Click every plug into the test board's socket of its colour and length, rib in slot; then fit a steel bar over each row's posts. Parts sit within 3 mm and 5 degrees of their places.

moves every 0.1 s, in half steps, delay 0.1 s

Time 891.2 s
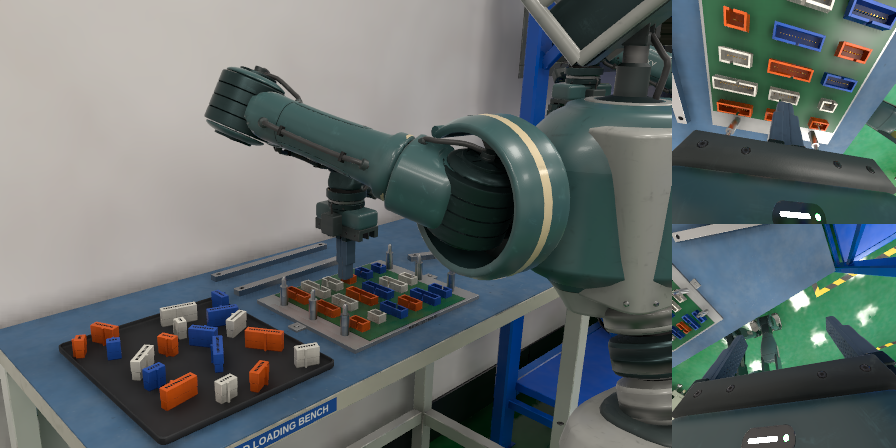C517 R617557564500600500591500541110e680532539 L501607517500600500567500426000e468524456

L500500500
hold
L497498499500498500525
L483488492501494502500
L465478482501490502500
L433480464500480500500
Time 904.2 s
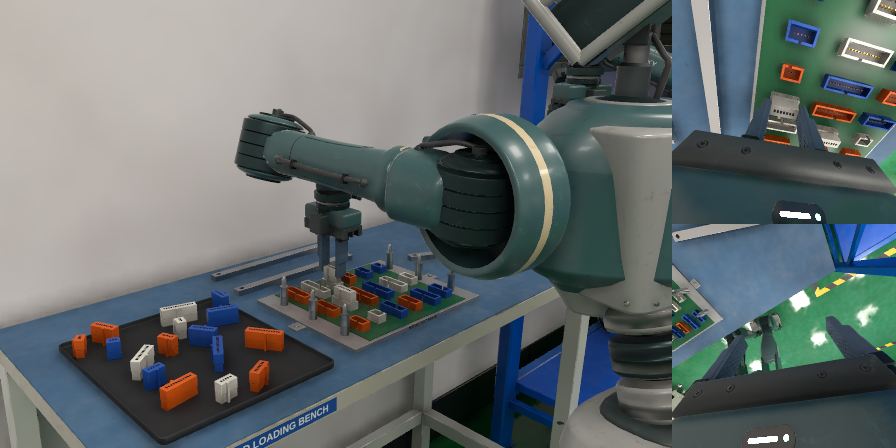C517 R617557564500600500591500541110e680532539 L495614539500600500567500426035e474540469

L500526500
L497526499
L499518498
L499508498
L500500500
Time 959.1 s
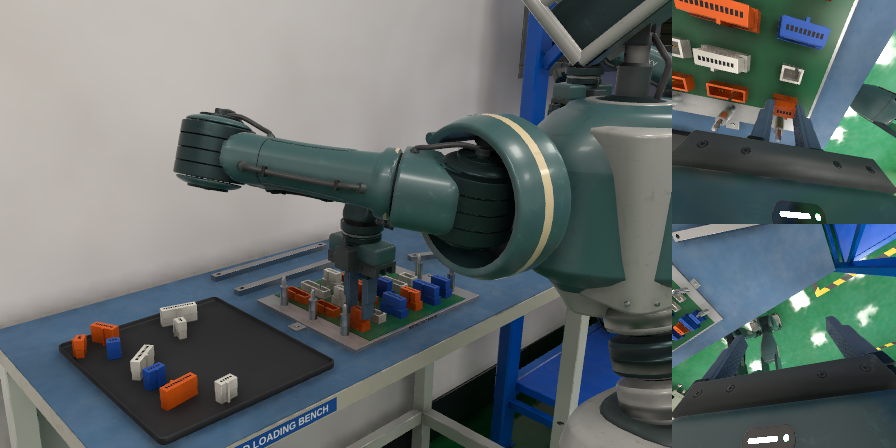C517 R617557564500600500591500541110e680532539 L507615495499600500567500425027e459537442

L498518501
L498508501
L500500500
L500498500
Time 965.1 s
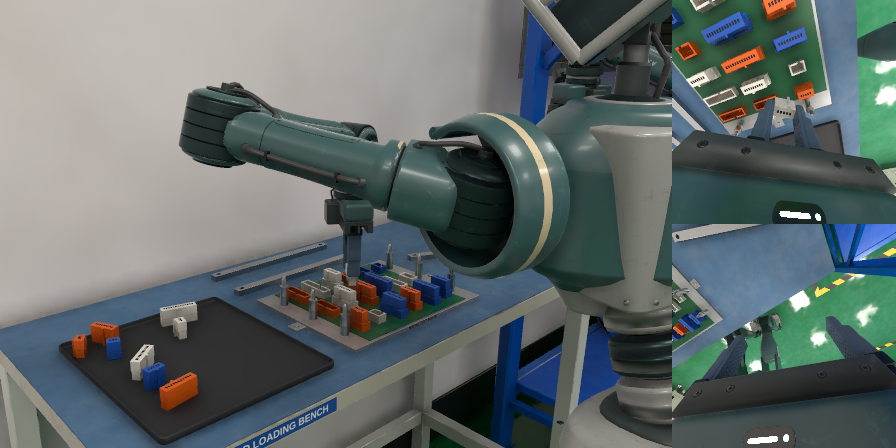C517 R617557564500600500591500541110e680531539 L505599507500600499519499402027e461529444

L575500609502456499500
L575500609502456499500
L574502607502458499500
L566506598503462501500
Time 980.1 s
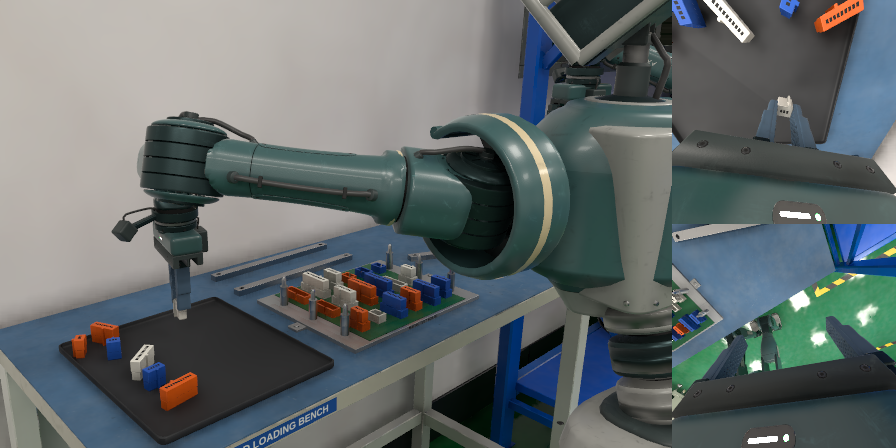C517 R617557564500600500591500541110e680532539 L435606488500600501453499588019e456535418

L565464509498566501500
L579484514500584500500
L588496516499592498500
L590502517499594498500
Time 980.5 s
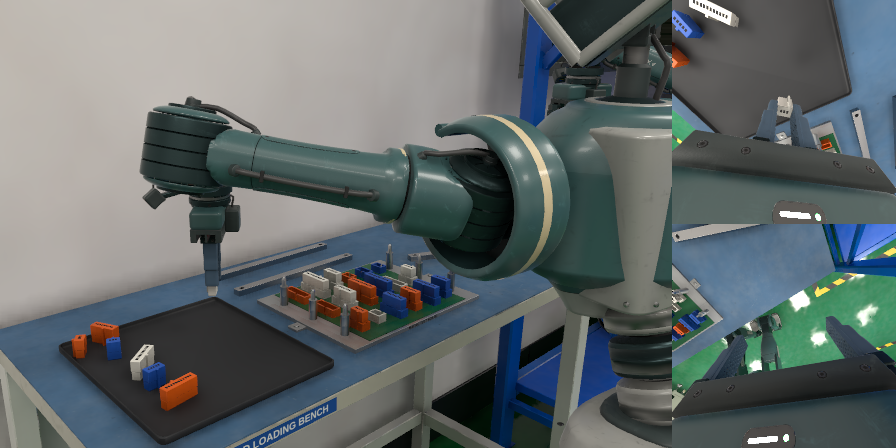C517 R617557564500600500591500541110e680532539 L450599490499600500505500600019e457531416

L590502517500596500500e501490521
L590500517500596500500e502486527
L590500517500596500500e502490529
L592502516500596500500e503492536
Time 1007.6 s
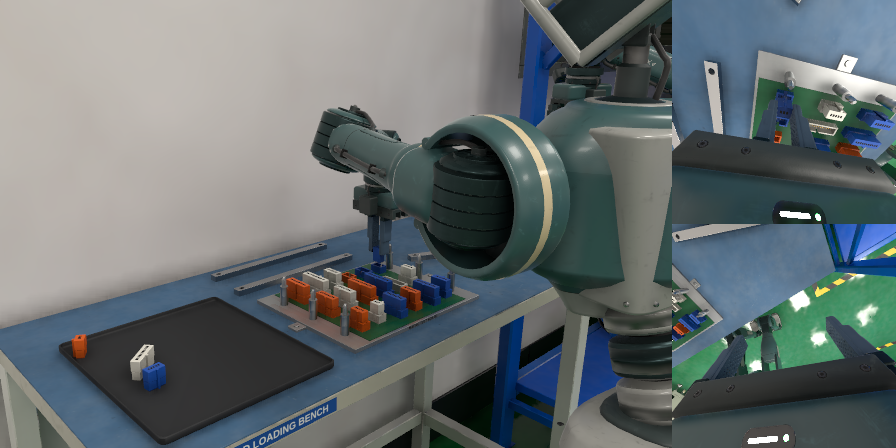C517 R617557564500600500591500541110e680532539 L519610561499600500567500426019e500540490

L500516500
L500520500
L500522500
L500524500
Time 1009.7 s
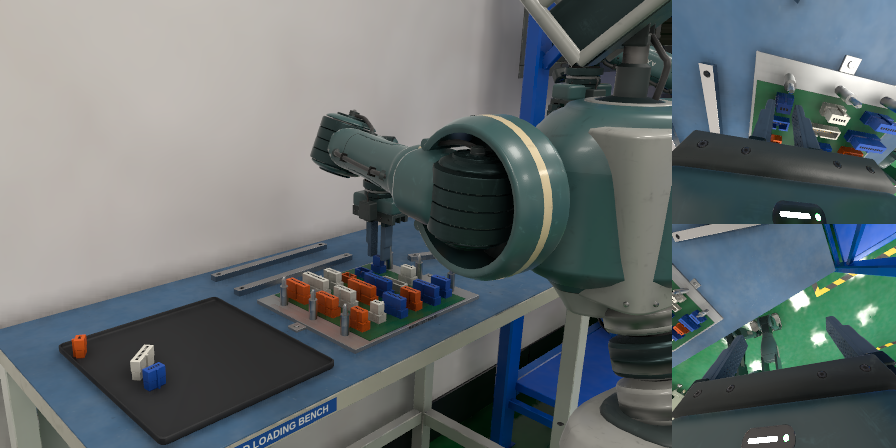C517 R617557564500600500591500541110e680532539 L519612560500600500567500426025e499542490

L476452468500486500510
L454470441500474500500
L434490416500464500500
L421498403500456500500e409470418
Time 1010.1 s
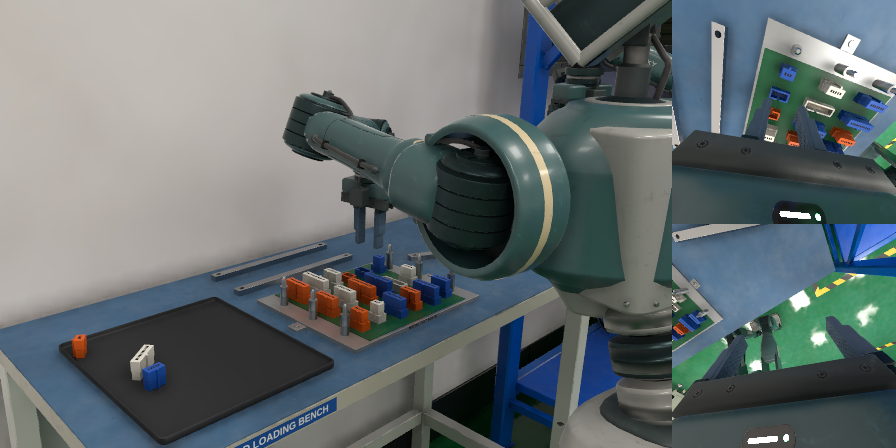C517 R617557564500600500591500541110e680532539 L511604551500600501577501436035e490535483

L417500396497452499500e416470406
L416502392497452499500e426478403
L416502392497452499500e434482393
L416500392500452500500
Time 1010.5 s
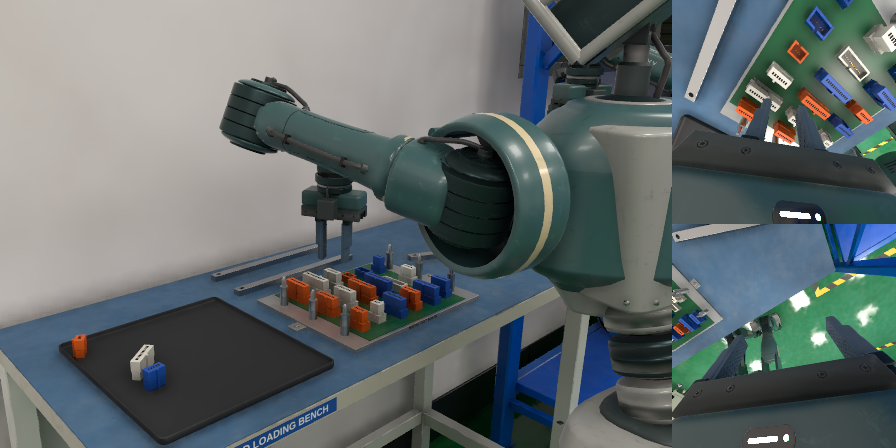C517 R617557564500600500591500541110e680532539 L494603528500600500595500467035e471528463

L416500392500452500500
L416502392497454499500
L415502393497454499500
L415500393498452501500
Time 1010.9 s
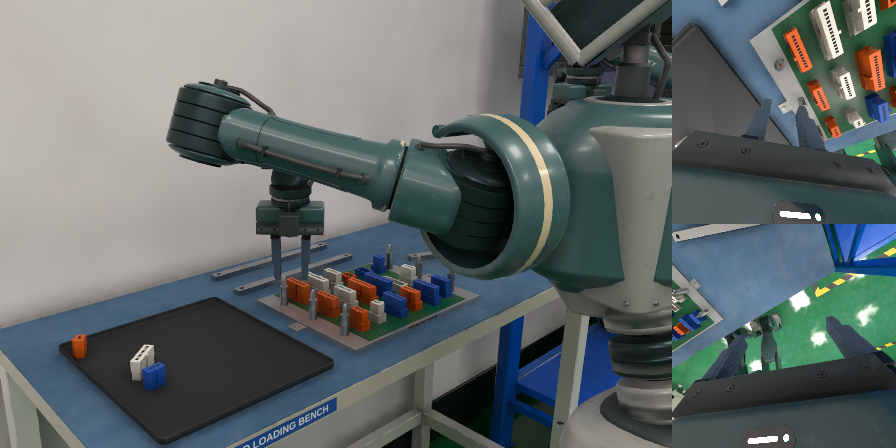C517 R617557564500600500591500541110e680532539 L476603504500600501600500503035e460528437

L416500392498452501500e493516382
L416502392497452499500e501528384
L416502392499452498500e509546386
L414502391498452501500
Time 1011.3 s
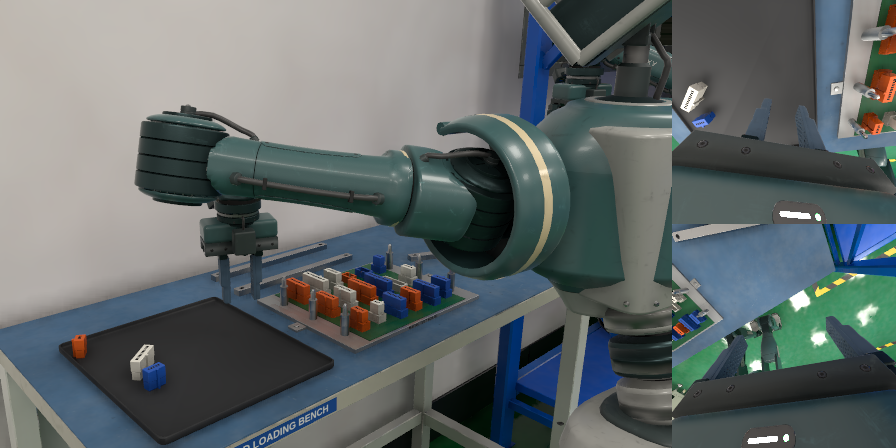C517 R617557564500600500591500541110e680532539 L458603480500600500592499539035e457532410

L416504392498454501500
L421512399498456501500
L426522407498458501500
L445524430498470501500
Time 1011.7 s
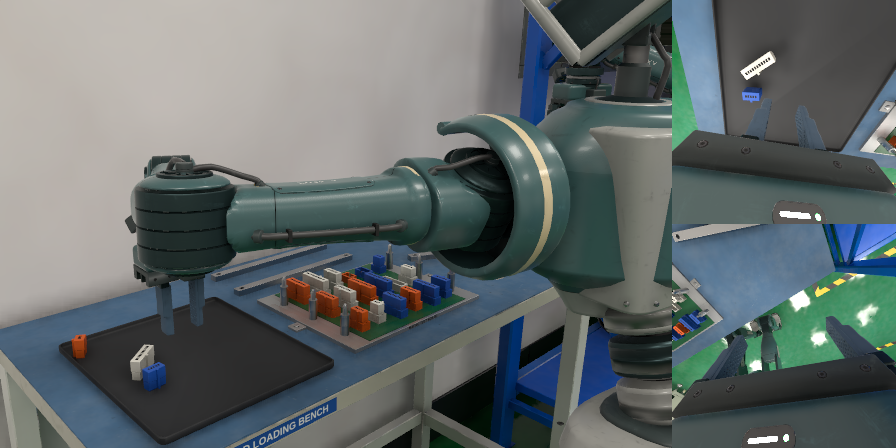C517 R617557564500600500591500541110e680532539 L440605458500600501574499568035e462542388

L465520456498482501500
L483510480498490501500
hold
L500500500
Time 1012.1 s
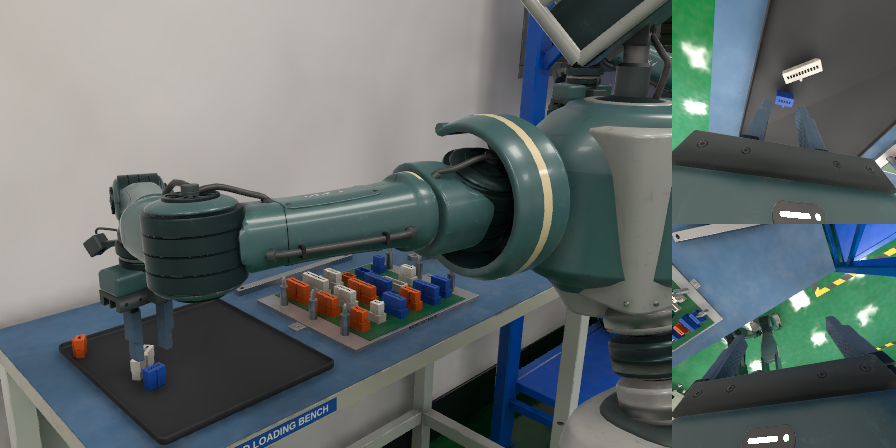C517 R617557564500600500591500541110e680532539 L434609449500600500564500577035e466546382

hold
L500502500500502500500
L501512502
L503524501500502500500
L502530499500502500500
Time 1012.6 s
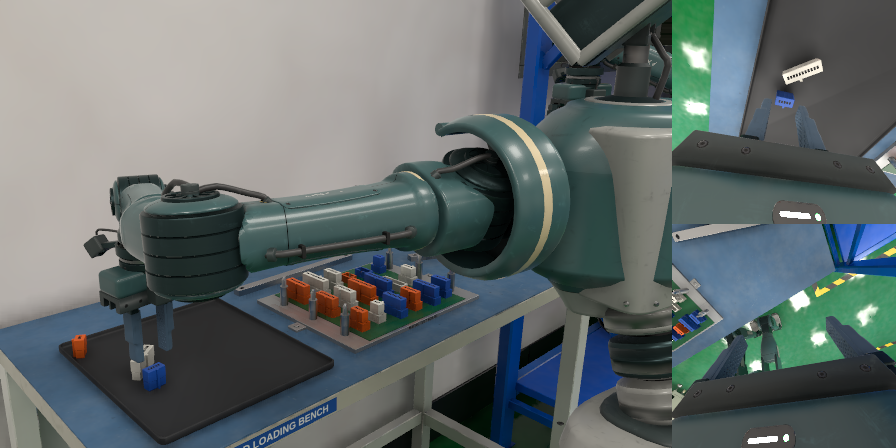C517 R617557564500600500591500541110e680532539 L434610449500600500565500576035e465546382

L500532500
L498526501
L498516501500500500465
L500506500
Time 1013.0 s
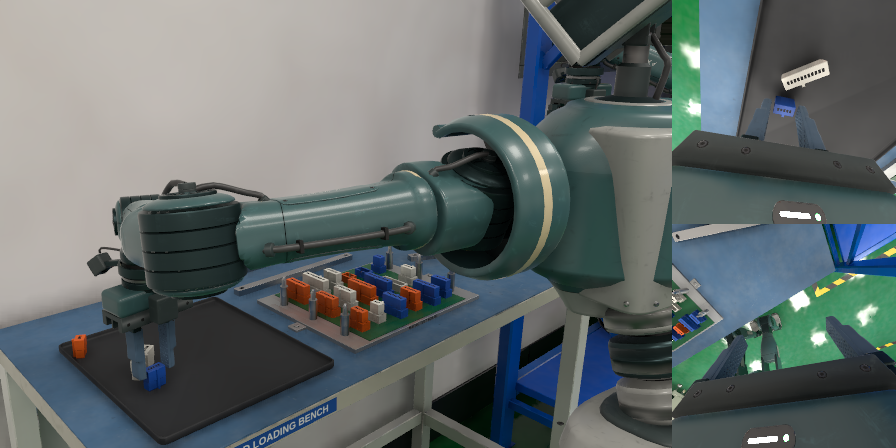C517 R617557564500600500591500541110e680532539 L434616449500600500565500576035e465546383

hold
hold
L500498500
L500480500
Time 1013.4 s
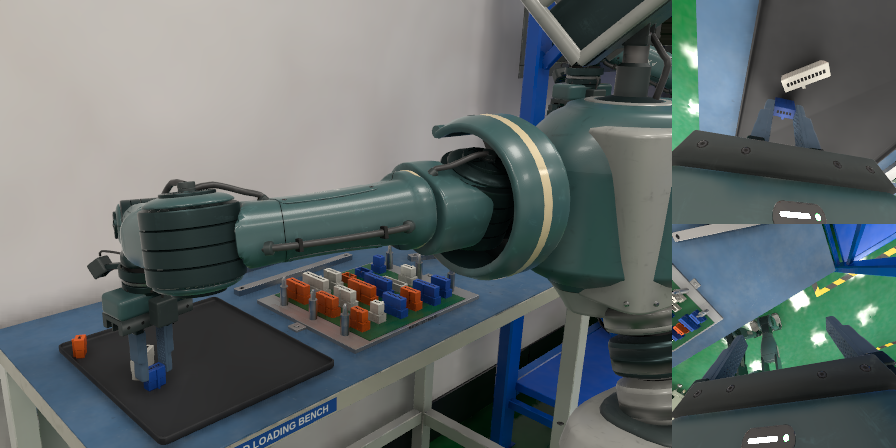C517 R617557564500600500591500541110e680532539 L434617449500600500565500576027e465546383

L501458502
L507438507500504500500
L516428518500510500500
L535440544500522500500
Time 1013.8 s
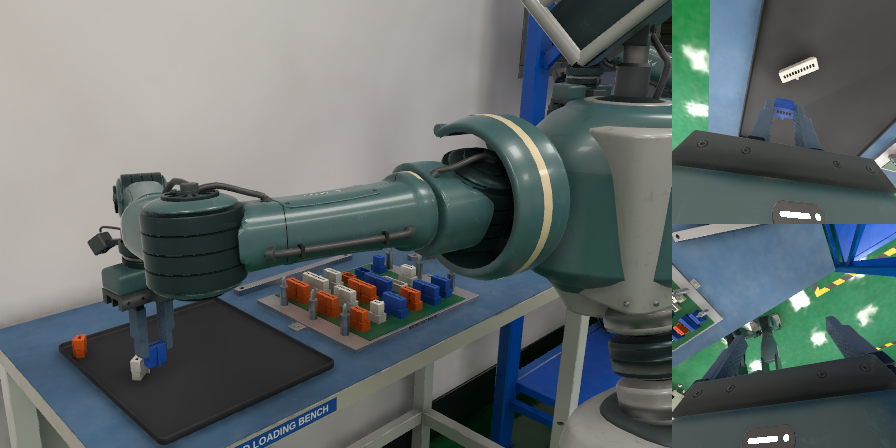C517 R617557564500600500591500541110e680532539 L435606451500600500567500574027e465545382

L551462572500534500500
L568482590499542498500
L578496602500548500500
L580500606500550500500e474462591
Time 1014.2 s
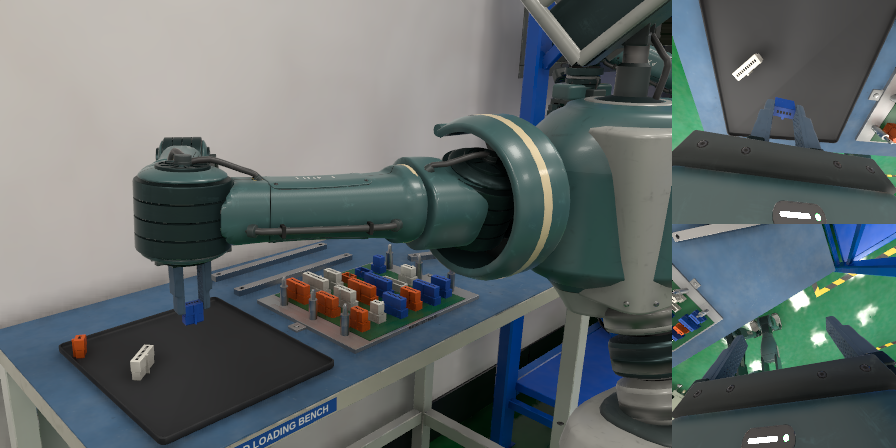C517 R617557564500600500591500541110e680532539 L447599467500600500585500553027e461541391

L578500607502548499500e481458606
L579500609502548499500e489464611
L580500606500550500500
L580500606502550499500
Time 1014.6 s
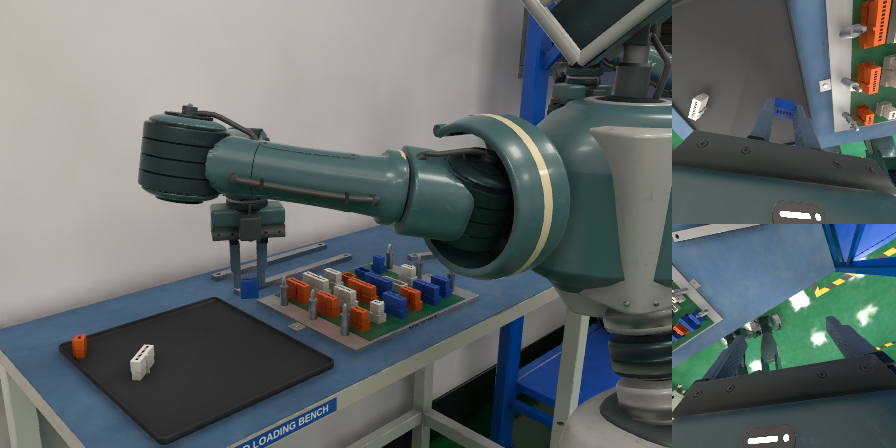C517 R617557564500600500591500541110e680532539 L465599491500600499598500518027e457533414

L580500606502550499500
L579500609502548499500
L579500609502548499500
L580500606502550499500e545496611
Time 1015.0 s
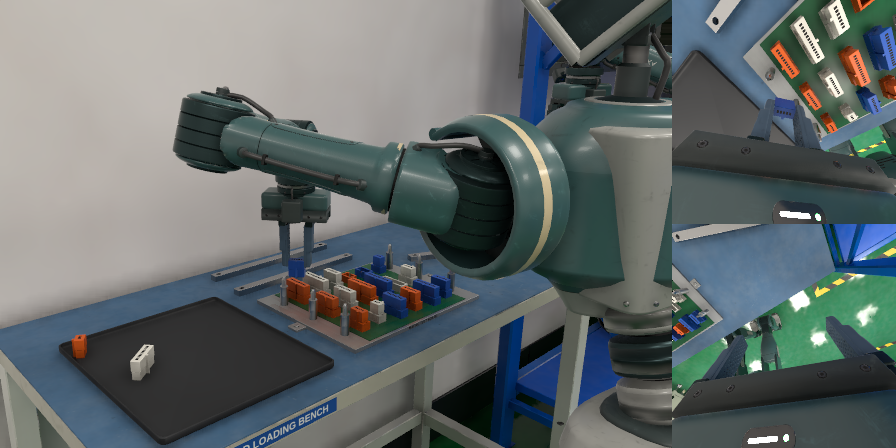C517 R617557564500600500591500541110e680532539 L482599514500600499598500480027e460530441

L579500604503550501500
L577498605501550502500
L577500605500548500500
L569506596502544499500
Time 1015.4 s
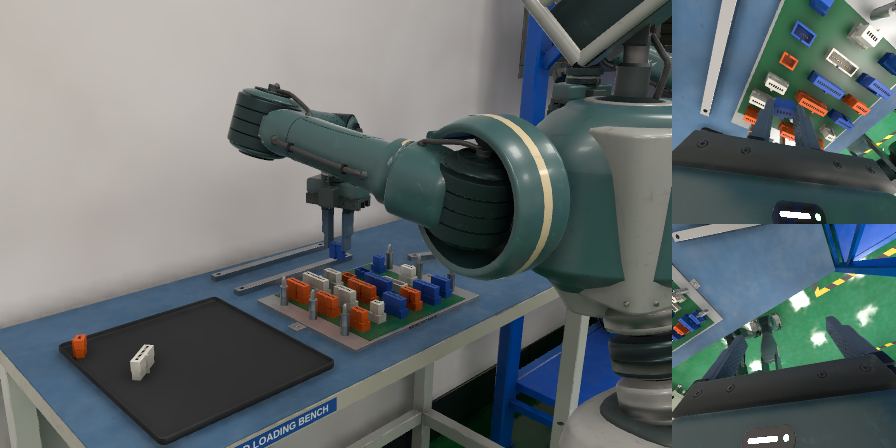C517 R617557564500600500591500541110e680532539 L500599538500600499583500445027e472531466

L557514580503536501500
L535524553503524501500
L517532527503512501500
L502530511
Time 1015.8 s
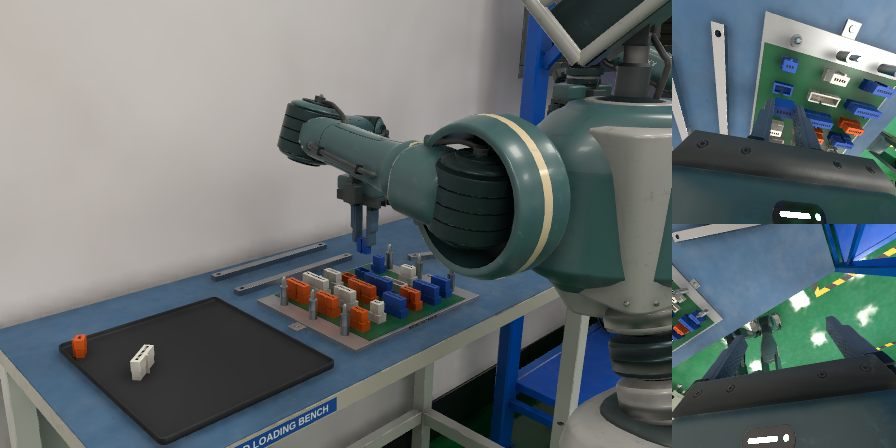C517 R617557564500600500591500541110e680532539 L511603553500600500568500427027e487536482

L498524504500502500500
L497514499500500500500
hold
hold
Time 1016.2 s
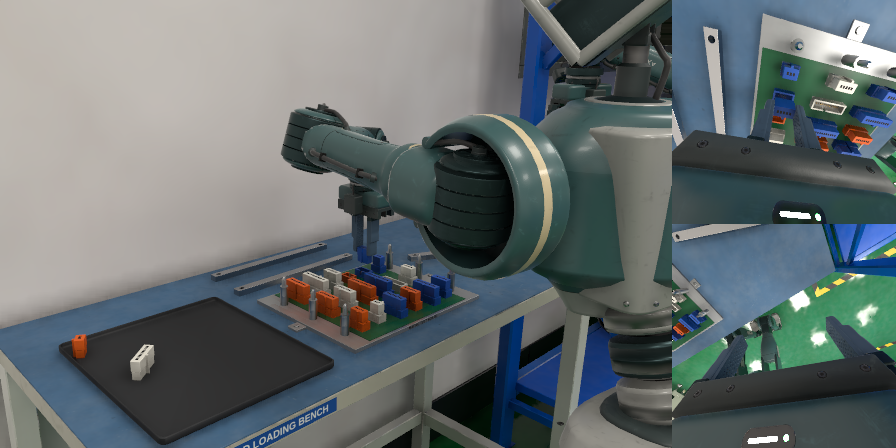C517 R617557564500600500591500541110e680532539 L511608553500600500567500426027e489539483

L498498501
hold
L500500500
L500506500
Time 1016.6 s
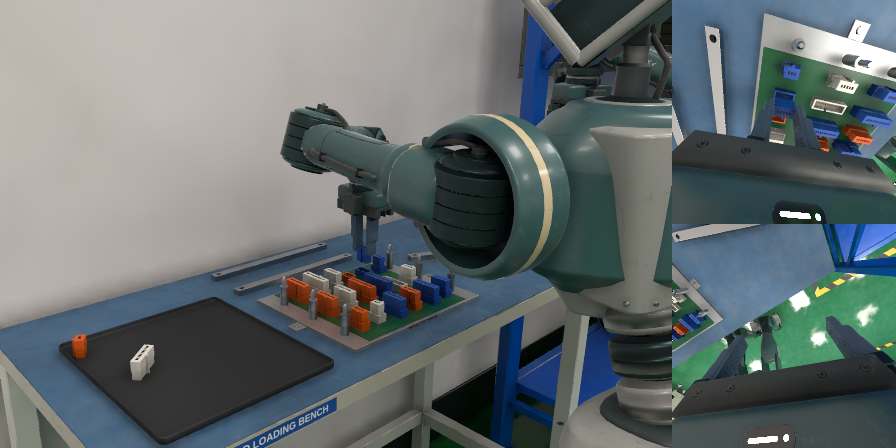C517 R617557564500600500591500541110e680532539 L511608553500600500567500426027e488539483

L500514500
L500516500
L500516500
L500516500
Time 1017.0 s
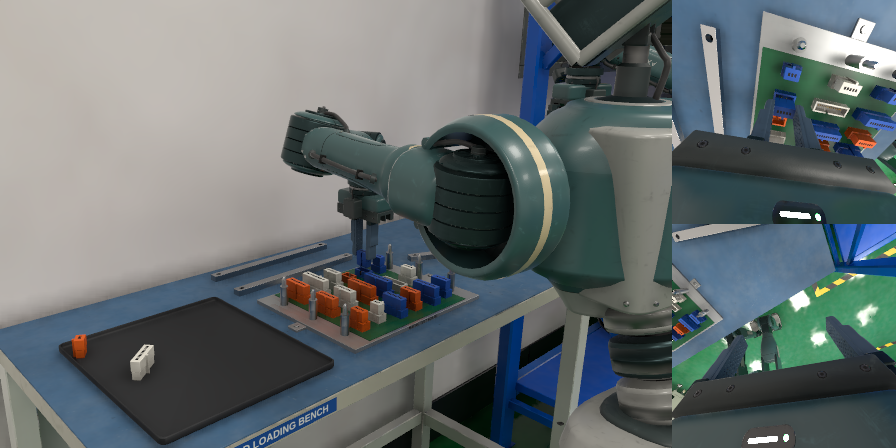C517 R617557564500600500591500541110e680532539 L511610553500600500567500426027e489541483

L500518500
L500520500
L500522500
L500524500
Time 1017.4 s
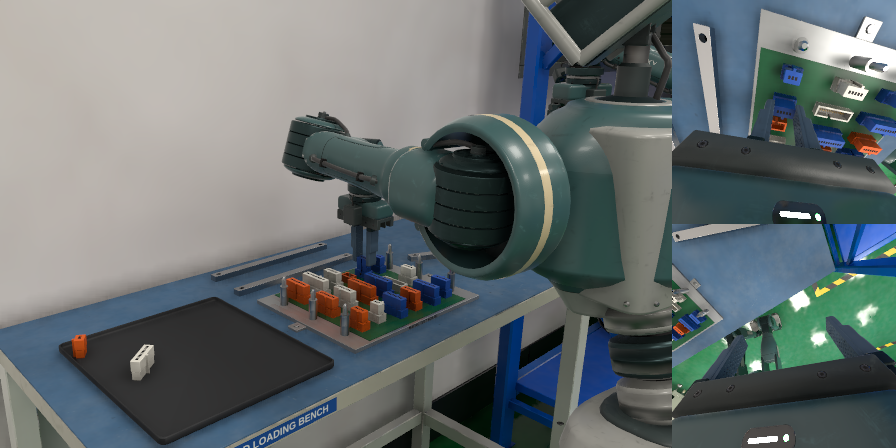C517 R617557564500600500591500541110e680532539 L511613553500600500567500426027e489542484

L498526501
L498526501
hold
L498508501
L500500500
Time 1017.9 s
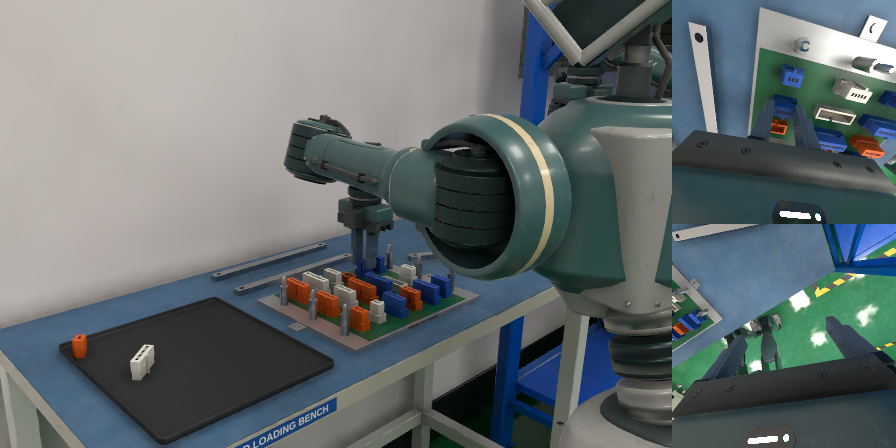C517 R617557564500600500591500541110e680532539 L511615553500600500567500426027e489544484

L500498500
hold
hold
hold
L498498501500500500510
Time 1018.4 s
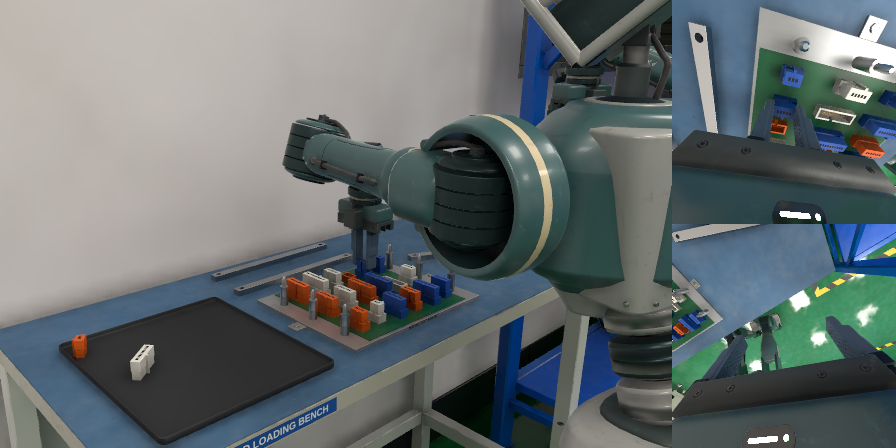C517 R617557564500600500591500541110e680532539 L511615553500600500567500426027e489543484

L498498501500500500506
L500498500
hold
L502496499
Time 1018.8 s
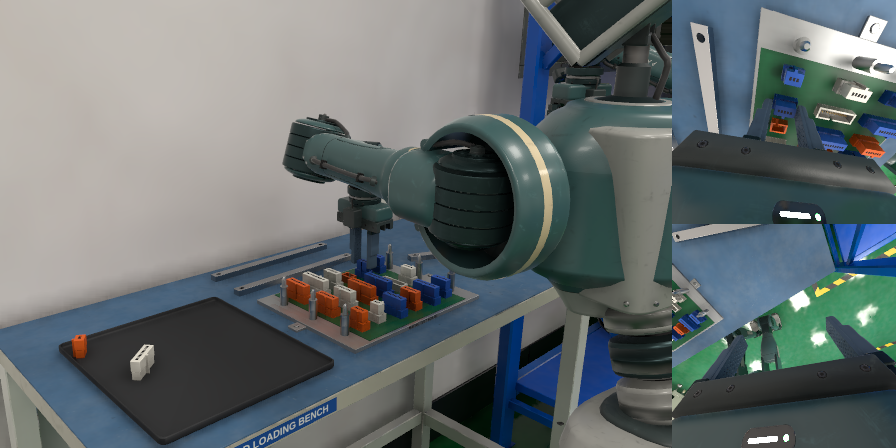C517 R617557564500600500591500541110e680532539 L511614554500600500567500426033e489543484

L500480500
L498462497500500500492
L489452486500498500500
L472452470500494500500
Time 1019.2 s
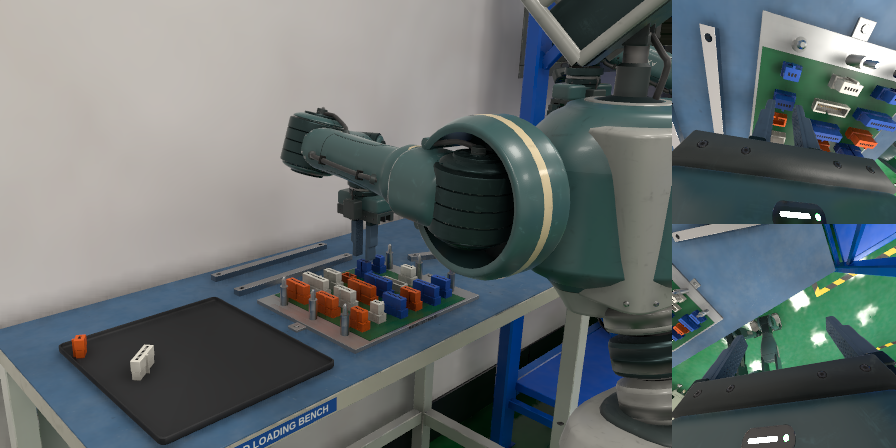C517 R617557564500600500591500541110e680532539 L511609553500600500567500426025e488541483

L448470443500488500500e442470449
L427490420500482500500e426476426
L416500406499478498500e423484409
L410502400499478498500
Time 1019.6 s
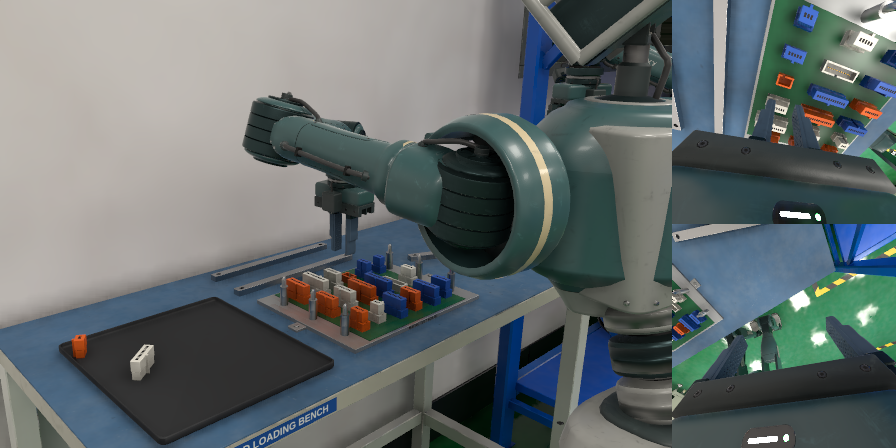C517 R617557564500600500591500541110e680532539 L498603539500600501575501434025e476534472

L409502399498478501500
L408500397498478501500
L408500397497478499500
L408500397500478500500
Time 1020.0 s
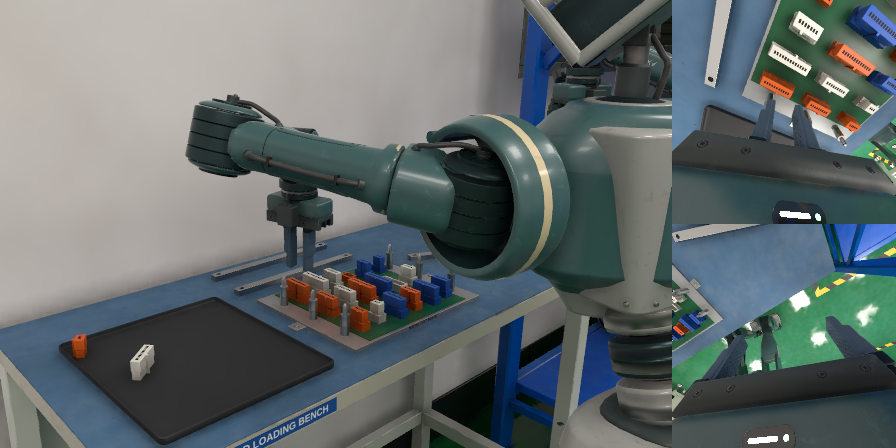C517 R617557564500600500591500541110e680532539 L478603516500600500585500448025e462533448

L409502399500478500500e477504387
L409502399497478499500e487504392
L407500400498478501500e495512397
L409500399498478501500e502516397
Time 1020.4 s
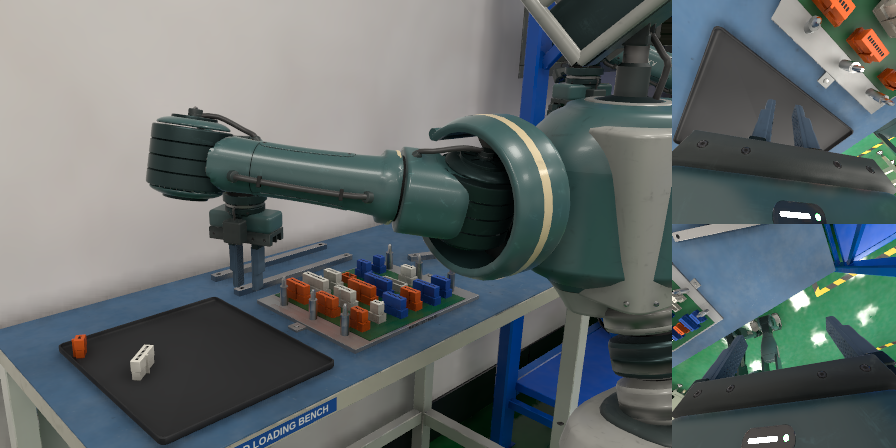C517 R617557564500600500591500541110e680532539 L458604494500600500593500463025e456534423

L408500397498476501500
L409504399498476501500
L414512403500480500500
L422520412500482500500
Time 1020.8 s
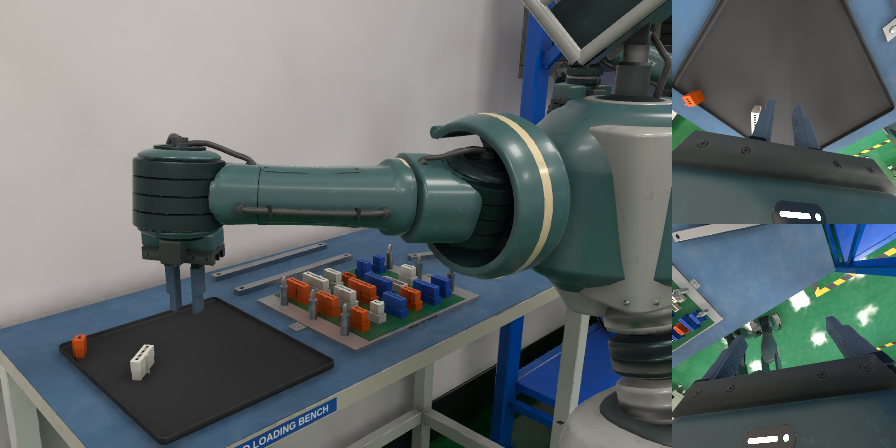C517 R617557564500600500591500541110e680532539 L438604471500600500598500480025e458539402

L441522435498486501500
L464520461498490501500
L482512483
hold
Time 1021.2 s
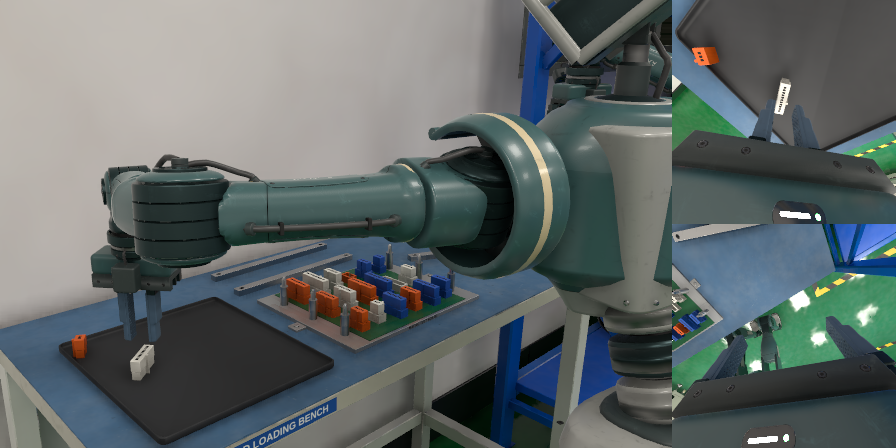C517 R617557564500600500591500541110e680532539 L427609459500600500599500489025e461542393

hold
hold
L501512502
L501524502500502500500
L500530500
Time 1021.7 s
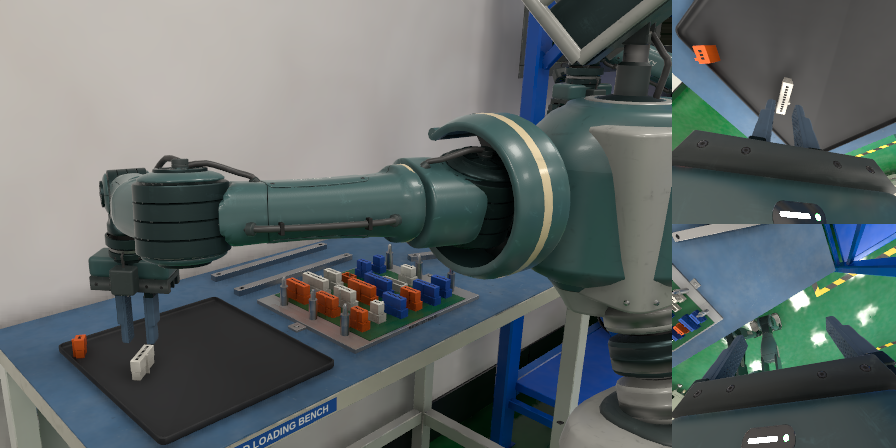C517 R617557564500600500591500541110e680531539 L427610459500600500599500489025e461542393

L500530500
L500524500
L501516502500500500475
hold
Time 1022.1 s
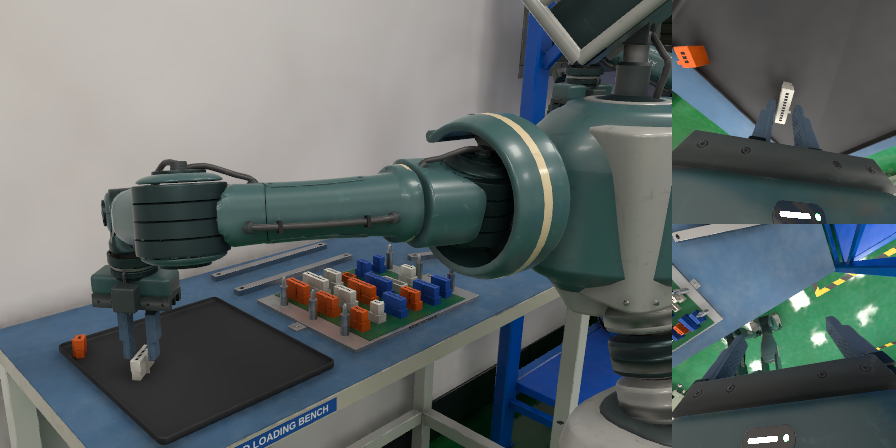C517 R617557564500600500591500541110e680531539 L427616459500600500599500488025e460543394

L500502500
hold
L500498500
L500482500
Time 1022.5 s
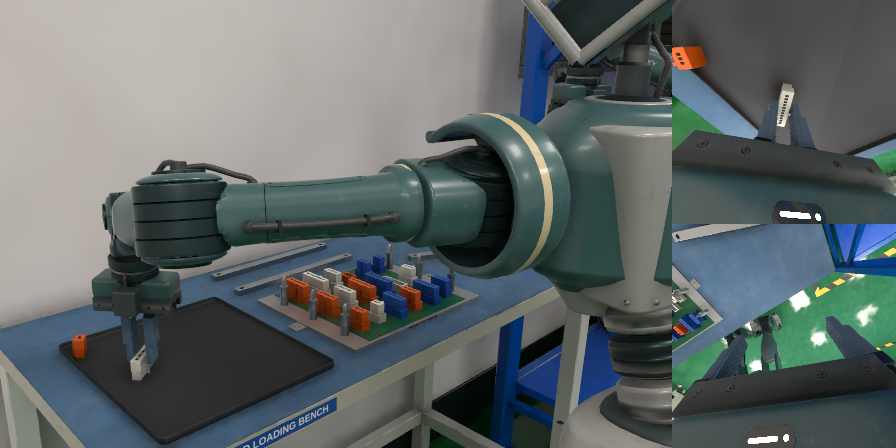C517 R617557564500600500591500541110e680531539 L427617459500600500599500488017e460543394

L501460502
L508438505500504500500
L517428513500512500500
L539440532500528500500
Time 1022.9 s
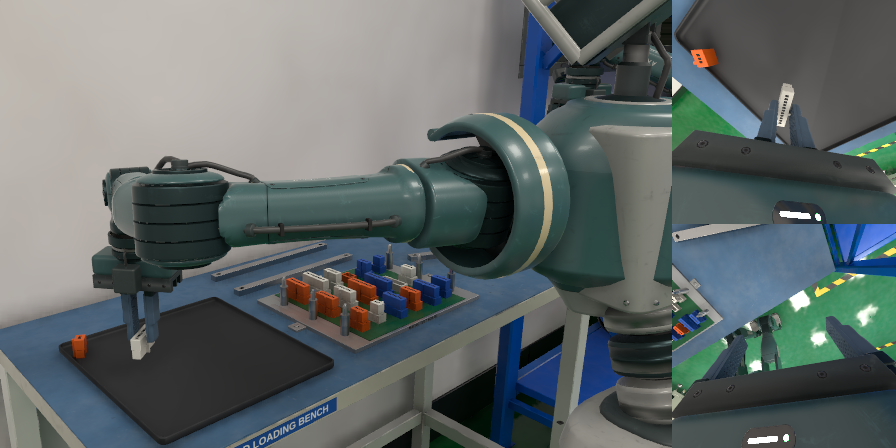C517 R617557564500600500591500541110e680532539 L428607460500600500599500486017e461543393

L564460554500544500500e492482526
L584480570500556500500e489474542
L595494578499564498500e485480556
L600500582499566498500e486482568
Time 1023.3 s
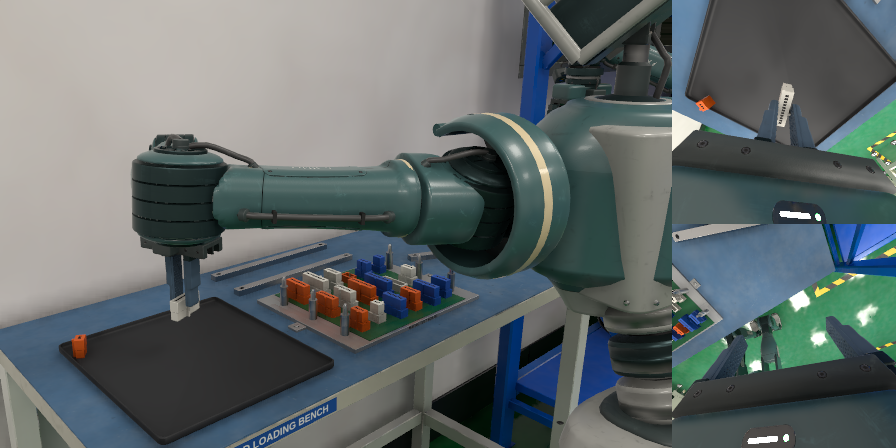C517 R617557564500600500591500541110e680531539 L443599472499600500588501452017e459539398

L601502583500568500500e487482578
L600502582500568500500e492482585
L601502583502568499500e498480595
L601500583502566499500e505480598
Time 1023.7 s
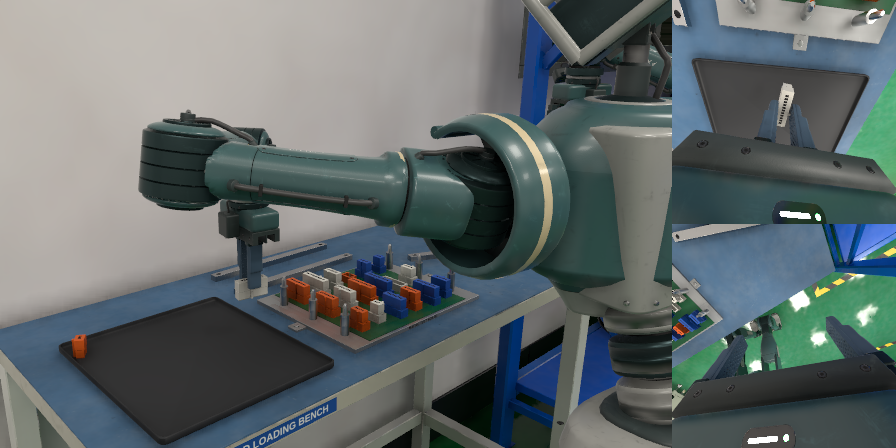C517 R617557564500600500591500541110e680532539 L466599491499600499551500414017e456535415

L600498582502566499500e511486601
L600500582500568500500e520490608
L598500583500568500500e530494613
L599500584502568499500e538494606
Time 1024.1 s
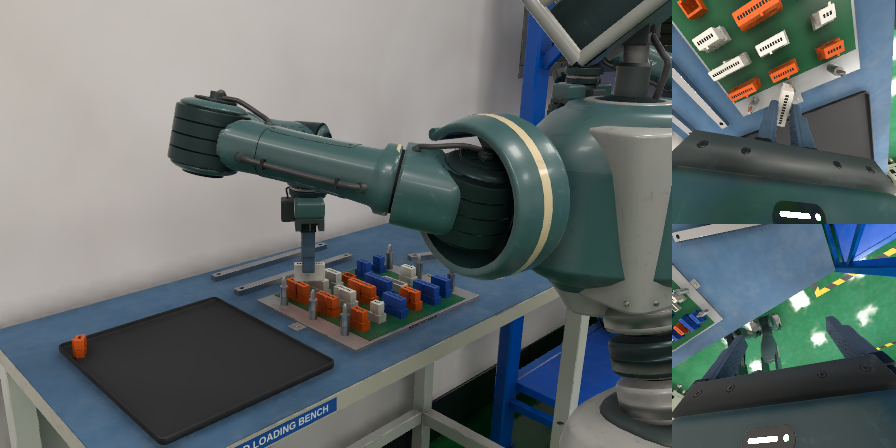C517 R617557564500600500591500541110e680532539 L488599509499600499502499400017e459531438

L600500582502566499500
L600500582500566500500
L599500580500566500500
L589506572502560499500
